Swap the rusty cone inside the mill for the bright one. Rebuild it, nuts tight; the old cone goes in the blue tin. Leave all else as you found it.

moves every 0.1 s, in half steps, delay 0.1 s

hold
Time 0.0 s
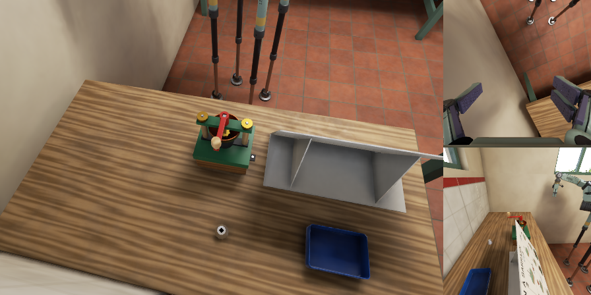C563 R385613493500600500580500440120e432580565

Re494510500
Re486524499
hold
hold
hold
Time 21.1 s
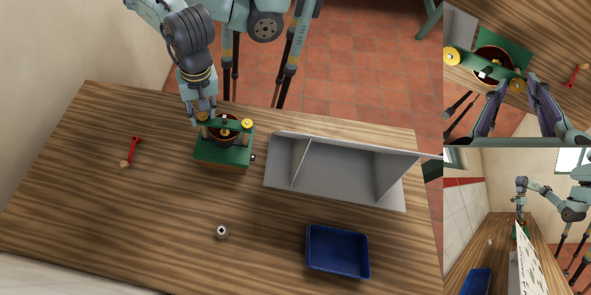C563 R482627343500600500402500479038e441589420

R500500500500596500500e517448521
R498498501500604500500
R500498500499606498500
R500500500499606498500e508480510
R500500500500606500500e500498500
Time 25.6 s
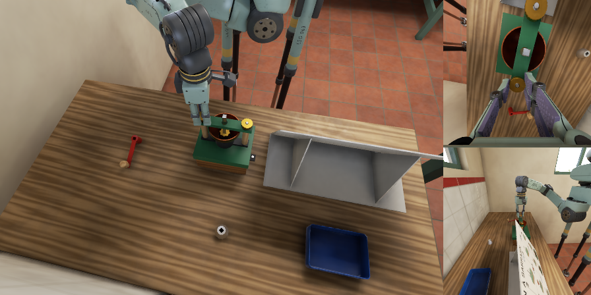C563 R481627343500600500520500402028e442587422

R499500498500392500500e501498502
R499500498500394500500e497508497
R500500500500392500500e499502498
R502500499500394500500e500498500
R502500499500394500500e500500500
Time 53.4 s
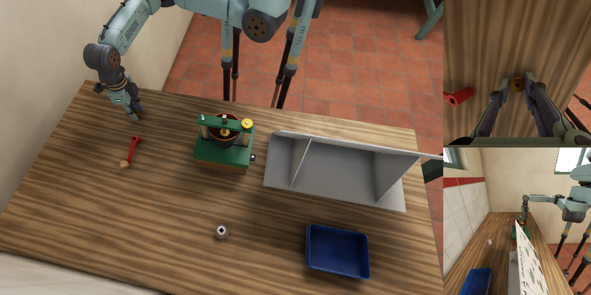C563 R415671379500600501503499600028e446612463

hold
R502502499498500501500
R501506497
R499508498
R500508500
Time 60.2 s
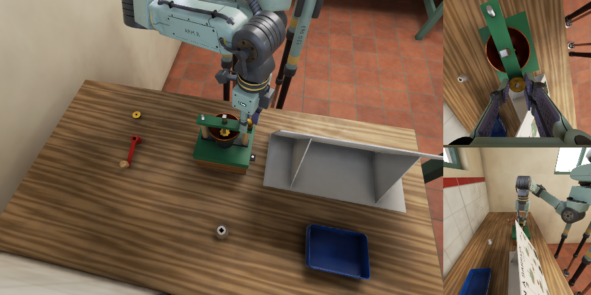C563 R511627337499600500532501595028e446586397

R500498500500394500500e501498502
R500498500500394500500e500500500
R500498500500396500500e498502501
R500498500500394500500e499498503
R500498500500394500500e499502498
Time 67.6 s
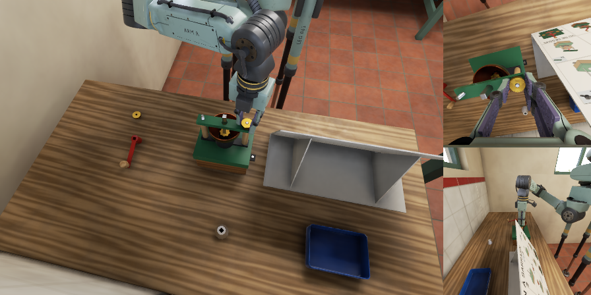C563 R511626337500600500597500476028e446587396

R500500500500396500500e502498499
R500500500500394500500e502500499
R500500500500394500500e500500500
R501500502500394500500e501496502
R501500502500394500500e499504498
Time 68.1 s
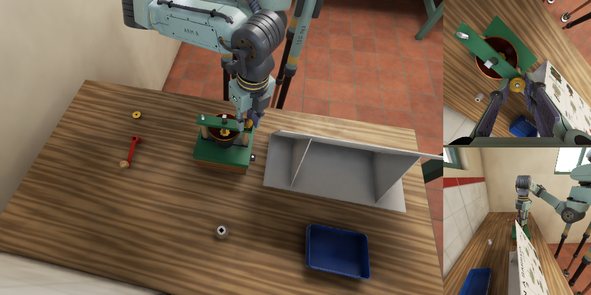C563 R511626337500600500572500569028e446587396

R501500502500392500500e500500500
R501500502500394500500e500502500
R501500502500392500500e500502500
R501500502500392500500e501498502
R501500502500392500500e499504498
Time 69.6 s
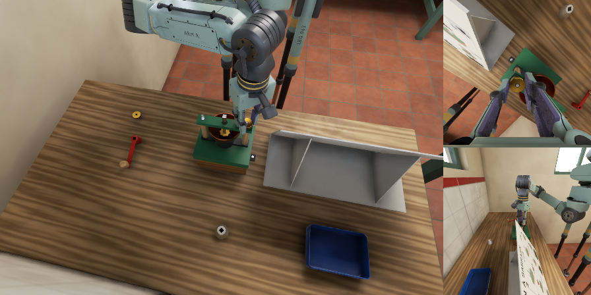C563 R511626337500600500415500447028e446592394

R500500500500498500500
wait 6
R499502498500500500510
R499502498500500500509
hold
hold
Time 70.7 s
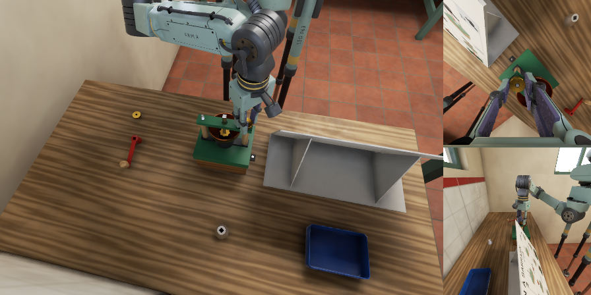C563 R511626337500600500417500445028e446591394

hold
hold
R500500500
hold
R500500500500518500500
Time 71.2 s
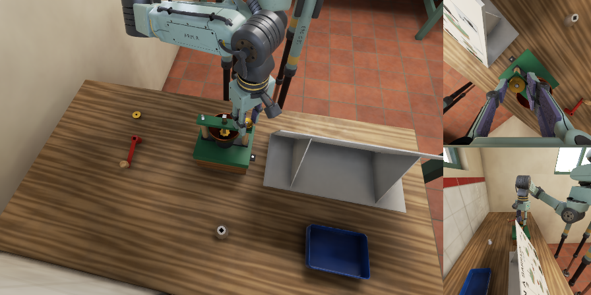C563 R511626337500600500416500445037e446591394

R500500500500558500500e502472516
R500500500500592500500e505452528
R500498500500606500500e509444531
R500500500499608498500
R500500500499606498500e508474514
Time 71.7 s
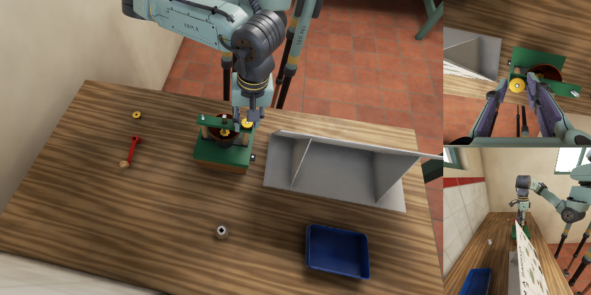C563 R511626337500600500405501532037e447580400

R500500500500608500500e504484509
R500500500500604500500e503492503
R500500500500604500500e498508496
R500500500500606500500e499502498
R502500499500608500500e500498500
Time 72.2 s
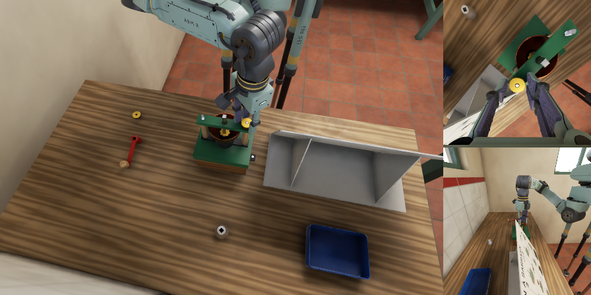C563 R511626337500600500467500594037e448579401

R500500500500608500500e498506496
R500500500500604500500e499502498
R500500500500606500500e502496499
R500500500500608500500e502498499
R500500500500606500500e502500499
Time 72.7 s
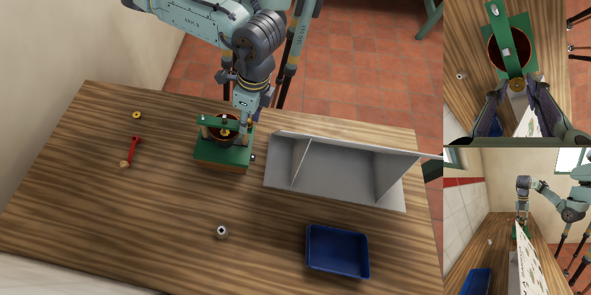C563 R511626337500600500564501577037e448578401

R500500500500604500500e499502498
R500500500500608500500e499502498
R500500500500608500500e501494502
R500500500500606500500e500498500
R500500500500608500500e498506496
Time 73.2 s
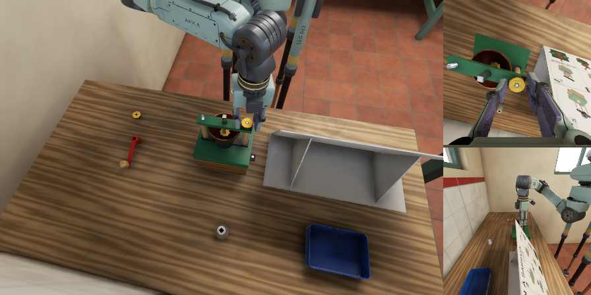C563 R511626337499600500599501488037e448578400

R500500500500608500500e501498502
R500500500499604498500e499502503
R500498500499608498500e500498504
R500500500502606499500e501496502
R500500500502608499500e498506496
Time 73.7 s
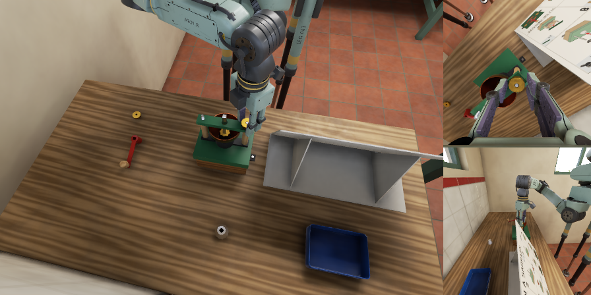C563 R511626337500600500542500409037e448578401

R500500500500606500500e502494504
R500500500500606500500e504484509
R501500502500588500500e502492506
R500500500500550500500
hold
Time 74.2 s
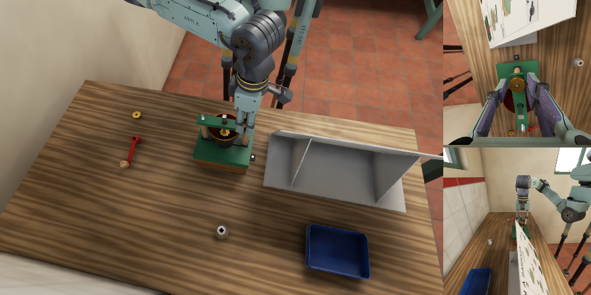C563 R511626337500600500462500408037e449576402

hold
R500500500500500500482
hold
hold
hold
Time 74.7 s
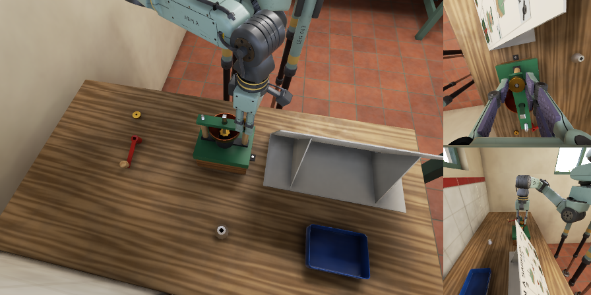C563 R511626337500600501461501408029e449576402

hold
hold
hold
hold
R499500498500482500500
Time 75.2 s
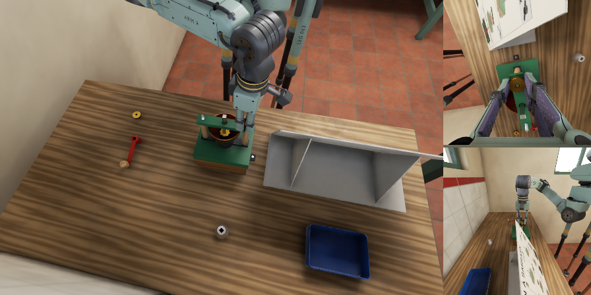C563 R511626337500600501461501408028e449576402

R499500498500442500500
R499500498500408500500
R499500498500394500500
R499500498500390500500e492534482
R499500498500390500500e497514493
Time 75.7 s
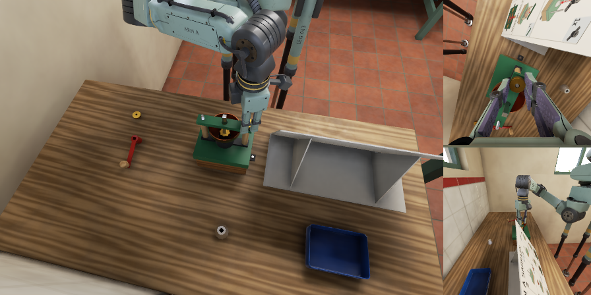C563 R511626337500600501539501408028e446586396

R499500498500392500500e500500500
R499500498499392498500e500504500
R501500497499394498500e500502500
R501500497498392501500e500498500
R501500497498390501500e497504499
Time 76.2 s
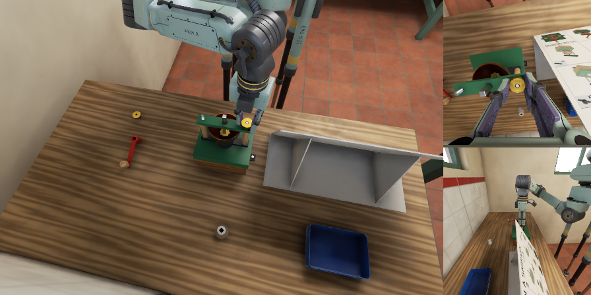C563 R511626337499600501599501484028e446587396

R501500497499390498500e499498503
R501500497500392500500e500490506
R502500499500394500500e500500500
R502500499500394500500e501498502
R502500499500394500500e500500500
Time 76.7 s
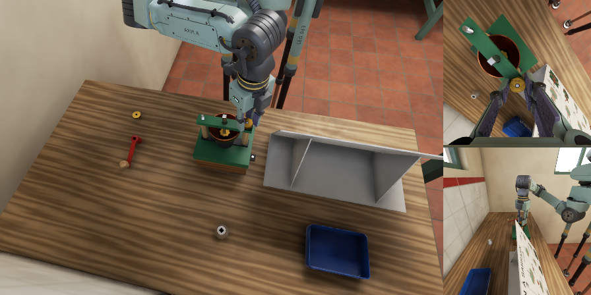C563 R511626337499600500565500576028e446586396

R502500499499392498500e498504501
R502500499499392498500e499500503
R502500499500390500500e499502498
R502500499500392500500e501496502
R502500499500394500500e500500500
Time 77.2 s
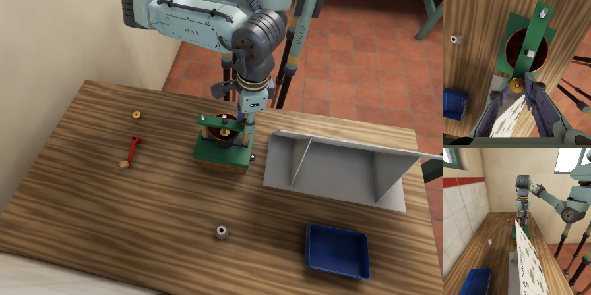C563 R511626337500600500470500595028e446586396

R502500499500394500500e499504498
R502500499500394500500e498502501
R500500500500392500500e499504498
R500500500500394500500e499498503
R500500500500394500500e500502500
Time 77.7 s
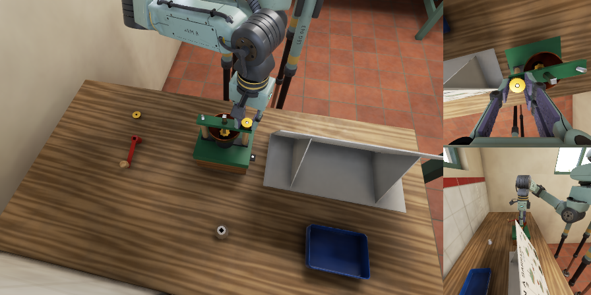C563 R511626337500600500403500524028e446587396

R500500500500394500500e500502500
R500500500500394500500e498518490
R500500500500410500500
R500500500500452500500
R500500500500486500500
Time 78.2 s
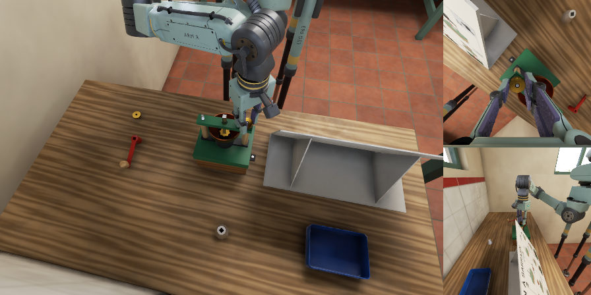C563 R511626337500600500416500446028e446592393

Re501494502
hold
hold
R500500500500500500510
R500500500500500500509
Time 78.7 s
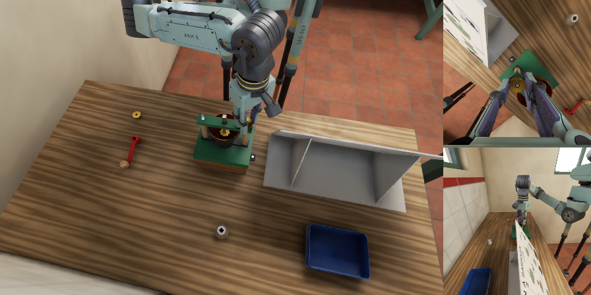C563 R511626337500600500417500445030e446592394

hold
hold
R500500500500518500500
R500500500500558500500e502472516
R500500500500592500500e505452528
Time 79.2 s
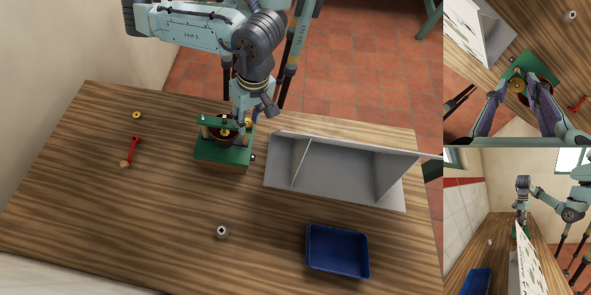C563 R511626337500600500407500463037e446589395

R500500500500604500500
R500500500500606500500e512446530
R500500500500608500500e509460522
R500498500500606500500e503486507
R499500498499604498500e498502501
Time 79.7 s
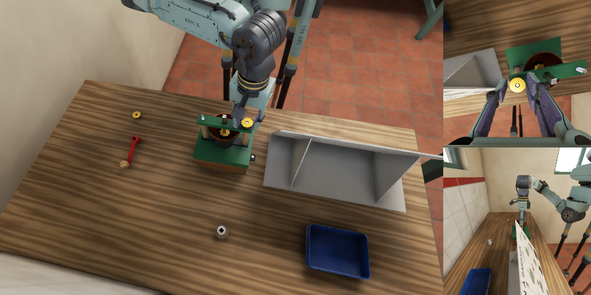C563 R511626337500600500419500558037e448578401

R499500498499608498500e498504501
R500500500500608500500e500500500
R501500502500608500500e501502497
R500500500500606500500e501502497
R500500500500606500500e503494501
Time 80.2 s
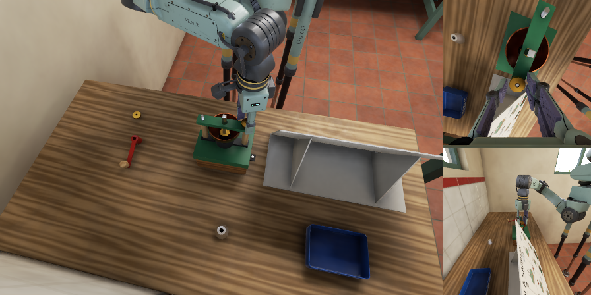C563 R511626337500600499517501599037e448579401

R500500500500606500500e502496499
R500500500500608500500e498506496
R500500500500606500500e502500499
R500500500500606500500e501500497
R500500500502606499500e498506494
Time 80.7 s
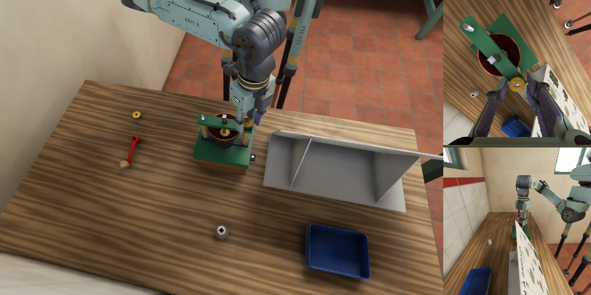C563 R511626337499600500589501546037e448578400

R500500500502606499500e500498500
R500500500500606500500e500500500
R500500500500604500500e502496504
R500500500500606500500e501496502
R500500500500608500500e497508497
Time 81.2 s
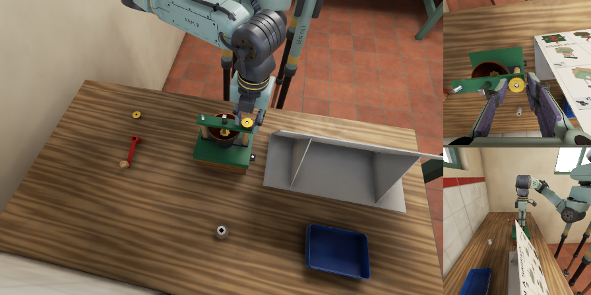C563 R511626337500600500586500450037e448578401

R500500500500608500500e500502500
R500500500500606500500e501498502
R500498500500608500500e501498502
R500500500500606500500e502492506
R500502500500606500500e507478512
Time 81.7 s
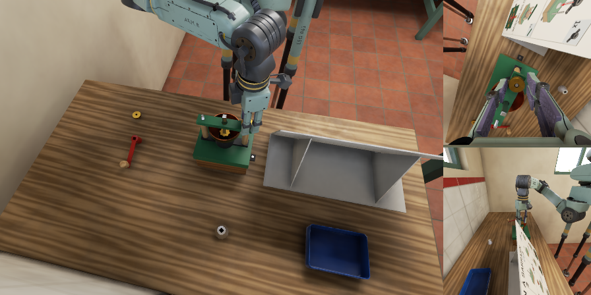C563 R511626337500600500502500400037e449577401

R500500500500590500500e500492506
R500500500500548500500
R500500500
hold
R500500500500500500482
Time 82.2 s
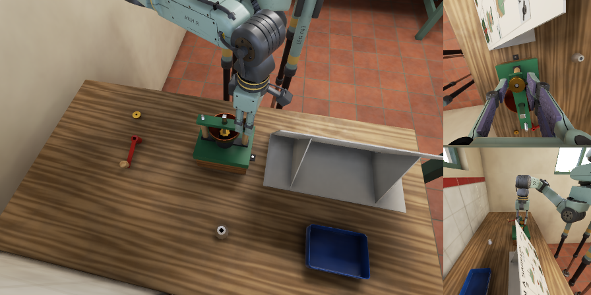C563 R511626337500600500461500408037e449576402

hold
hold
hold
hold
hold
